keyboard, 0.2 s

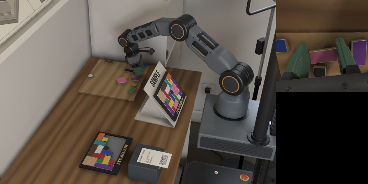R 15 1079 1757, 34 94 -4, -10 0 -100, 46. Base. Camera 1111, 0 57 82, 100 -1 0

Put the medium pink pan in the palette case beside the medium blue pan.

> a1 r24 s3 x10
